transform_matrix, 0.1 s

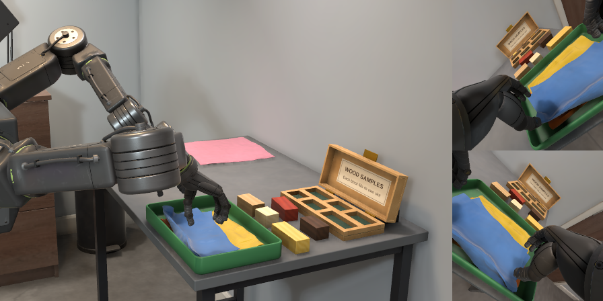R 478 -194 887, 0 0 -100, 100 -6 0, 44, tips 13 11 105, 17 68 105, 3 68 105, -10 68 102, -24 70 92. L 488 -9 887, 0 0 -100, -100 6 0, 43, tips 13 -12 105, 17 -67 105, 3 -68 105, -10 -67 102, -23 -69 92. Base. Camera -91 -1309 1412, 46 84 -29, 88 -48 2
right matrix: 0.058 0.998 -0.002 0.478 0.998 -0.058 -0.001 -0.194 -0.001 -0.002 -1.000 0.887; gripper: 0.044; thumb: 0.013 0.011 0.105; index: 0.017 0.068 0.105; middle: 0.003 0.068 0.105; ring: -0.010 0.068 0.102; little: -0.024 0.070 0.092
left matrix: -0.058 -0.998 0.004 0.488 -0.998 0.058 0.000 -0.009 -0.001 -0.004 -1.000 0.887; gripper: 0.043; thumb: 0.013 -0.012 0.105; index: 0.017 -0.067 0.105; middle: 0.003 -0.068 0.105; ring: -0.010 -0.067 0.102; little: -0.023 -0.069 0.092
base: 0.000 0.000 0.000

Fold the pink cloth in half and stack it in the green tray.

right matrix: 0.057 0.998 -0.001 0.501 0.998 -0.057 -0.001 -0.172 -0.001 0.000 -1.000 0.887; gripper: 0.075; thumb: 0.013 -0.007 0.105; index: 0.017 0.086 0.105; middle: 0.003 0.086 0.105; ring: -0.010 0.085 0.102; little: -0.024 0.084 0.088
left matrix: -0.059 -0.998 0.004 0.511 -0.998 0.059 0.000 0.013 0.000 -0.004 -1.000 0.887; gripper: 0.074; thumb: 0.013 0.006 0.104; index: 0.017 -0.085 0.105; middle: 0.003 -0.086 0.105; ring: -0.010 -0.085 0.102; little: -0.023 -0.083 0.089
